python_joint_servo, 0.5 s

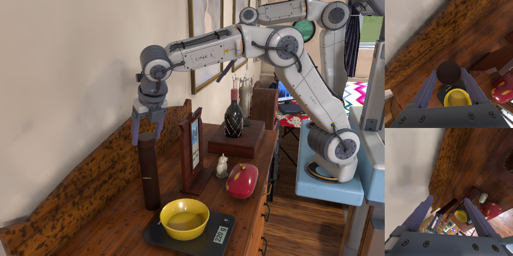R joints -15 -2 98 23 48 -107, 720 0 358, 49 43 -75, -76 -21 -62, 80. L joints 31 28 73 25 69 108, 786 378 240, 35 -24 -91, -56 -83 0, 59. Torso joints 918. Camera 388 981 554, 36 -85 -38, -93 -37 -4
right.servo_j([-0.253, -0.031, 1.714, 0.410, 0.836, -1.872])
right.gripper.move(0.080)
left.servo_j([0.549, 0.493, 1.273, 0.428, 1.209, 1.877])
left.gripper.move(0.059)
torso.move(0.918)

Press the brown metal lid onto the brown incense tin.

left.servo_j([0.549, 0.497, 1.317, 0.436, 1.164, 1.855])
left.gripper.move(0.049)
